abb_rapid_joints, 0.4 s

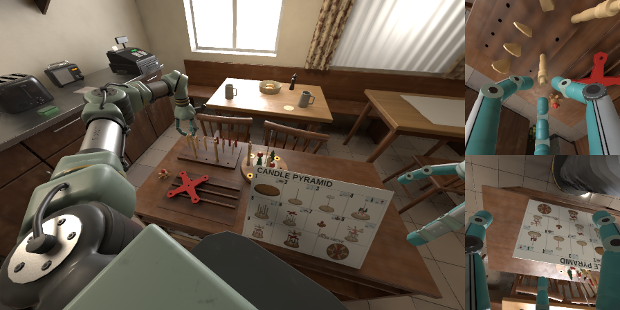R joints 105 45 -75 116 -120 138 114, 402 -204 391, 0 0 -100, 0 100 0, 142, tips 0 -82 147, 71 41 147, -71 41 147. L joints 96 62 -104 59 -114 101 -127, 519 573 204, 0 0 -100, -3 -100 0, 30, tips 0 23 147, 20 -12 146, -20 -11 146. Torso joints 447. Base. Head 33 44. Camera 95 46 667, 60 39 -70, 54 -84 0
T_ROB_R: MoveAbsJ [105.2,44.7,-74.7,116.2,-120.4,137.8,114.1], vmax, fine, tool0;
T_ROB_R: g_MoveTo 142.1;
T_ROB_R: Set_thumb [0.0,-81.8,146.7];
T_ROB_R: Set_index [70.7,40.8,146.7];
T_ROB_R: Set_middle [-70.7,40.8,146.7];
T_ROB_L: MoveAbsJ [96.5,61.6,-104.4,58.6,-114.2,101.1,-126.7], vmax, fine, tool0;
T_ROB_L: g_MoveTo 29.9;
T_ROB_L: Set_thumb [0.0,23.0,146.8];
T_ROB_L: Set_index [20.3,-11.7,146.4];
T_ROB_L: Set_middle [-19.5,-11.1,146.4];
Set_torso [447.5];
Set_base [0.0,0.0,0.0];
Set_head [32.5,44.1];

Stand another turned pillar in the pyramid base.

T_ROB_L: MoveAbsJ [90.2,60.8,-102.5,57.2,-111.8,95.1,-124.1], vmax, fine, tool0;
T_ROB_L: Set_thumb [0.0,23.1,146.8];
T_ROB_L: Set_index [20.3,-11.9,146.4];
T_ROB_L: Set_middle [-19.6,-10.9,146.3];
Set_base [0.1,-0.1,0.0];
